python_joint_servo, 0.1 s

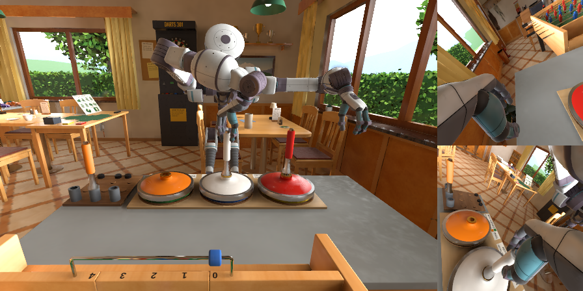R joints 137 11 -115 81 -54 107 23, 685 4 277, 0 2 -100, -77 -63 -1, 36, tips 21 30 153, 30 86 154, 5 86 155. L joints 112 93 -78 116 66 -68 47, 623 572 302, -1 1 -100, -94 -34 1, 50, tips 22 -23 153, 30 -93 154, 6 -93 154. Torso joints 405. Base. Camera 1563 -42 505, -96 1 -29, 1 100 1
right.servo_j([2.397, 0.197, -1.999, 1.413, -0.939, 1.860, 0.400])
right.gripper.move(0.036)
right.move_thumb(0.021, 0.030, 0.153)
right.move_index(0.030, 0.086, 0.154)
right.move_middle(0.005, 0.086, 0.155)
left.servo_j([1.955, 1.622, -1.355, 2.026, 1.150, -1.189, 0.828])
left.gripper.move(0.050)
left.move_thumb(0.022, -0.023, 0.153)
left.move_index(0.030, -0.093, 0.154)
left.move_middle(0.006, -0.093, 0.154)
torso.move(0.405)
base.move(0.000, 0.000, 0.000)

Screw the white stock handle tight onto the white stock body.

right.servo_j([2.436, 0.177, -2.007, 1.536, -1.164, 1.879, 0.056])
right.gripper.move(0.035)
right.move_index(0.030, 0.084, 0.154)
left.servo_j([1.957, 1.623, -1.353, 2.027, 1.152, -1.190, 0.827])
left.move_index(0.030, -0.094, 0.154)
left.move_middle(0.006, -0.094, 0.154)
torso.move(0.404)
